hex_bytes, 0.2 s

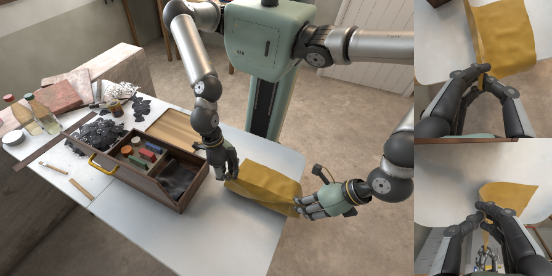R 42 621 396, 29 95 -13, 45 -1 90, 0, tips 0 -7 145, 23 -5 144, 0 10 149, -23 -1 144. L 250 624 287, -49 85 20, 70 25 66, 0, tips 0 3 145, 23 5 144, 0 -12 149, -23 5 144. Base. Camera 729, -3 74 67, 100 4 0

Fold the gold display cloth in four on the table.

7F68B982F8828067C0FFF80080080080080080080080080080080080082489780A8677B3892FFF800800800800800800800800800800800800800800800
